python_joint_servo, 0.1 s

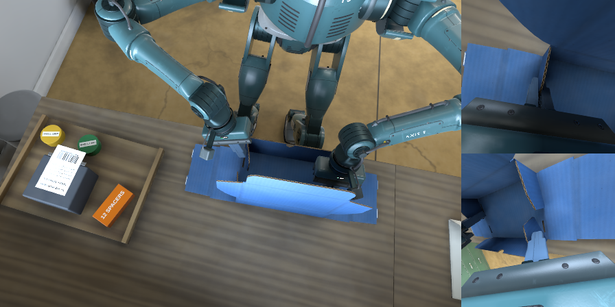R joints 93 50 -93 109 -81 65 -124, 457 -116 60, 12 41 -90, 6 -91 -41, 0. L joints 103 33 -111 104 77 -67 76, 515 122 17, 35 0 -94, 1 -100 0, 3. Torso joints 243. Base. Camera 758 -103 828, -35 -5 -93, -19 98 2
right.servo_j([1.632, 0.864, -1.617, 1.909, -1.411, 1.129, -2.164])
right.gripper.move(0.000)
left.servo_j([1.799, 0.571, -1.943, 1.811, 1.341, -1.177, 1.320])
left.gripper.move(0.003)
torso.move(0.243)
base.move(0.000, 0.000, 0.000)

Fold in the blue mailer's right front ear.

right.servo_j([1.658, 0.794, -1.651, 1.930, -1.439, 1.090, -2.066])
left.servo_j([1.778, 0.562, -1.954, 1.795, 1.341, -1.162, 1.308])
left.gripper.move(0.005)
torso.move(0.240)
